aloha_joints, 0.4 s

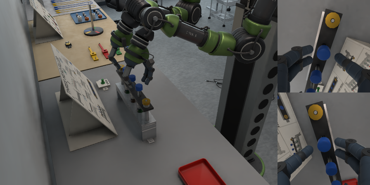R joints -24 7 108 -21 -83 -149, 522 -65 1022, -2 0 -100, -98 18 2, 39, tips 0 -29 145, 12 28 146, -12 28 146. L joints -22 7 109 -20 -81 -151, 523 76 1020, -2 0 -100, 99 16 -2, 40, tips 0 29 145, 12 -28 146, -12 -28 146. Torso joints 759. Base. Camera 812 802 1549, -30 -75 -59, -92 40 -5
[-0.393, 0.117, 1.898, -0.343, -1.422, -2.638, 0.31, 0.000, 0.029, 0.145, 0.012, -0.028, 0.146, -0.012, -0.028, 0.146, -0.422, 0.130, 1.887, -0.369, -1.442, -2.598, 0.31, 0.000, -0.029, 0.145, 0.012, 0.028, 0.146, -0.012, 0.028, 0.146, 0.759, 0.000, 0.000, 0.000]

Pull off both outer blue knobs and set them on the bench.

[-0.395, 0.104, 1.869, -0.347, -1.383, -2.622, 0.32, 0.000, 0.029, 0.145, 0.012, -0.028, 0.147, -0.012, -0.028, 0.147, -0.422, 0.115, 1.858, -0.371, -1.399, -2.580, 0.31, 0.000, -0.029, 0.145, 0.012, 0.028, 0.146, -0.012, 0.028, 0.146, 0.759, 0.000, 0.000, 0.000]
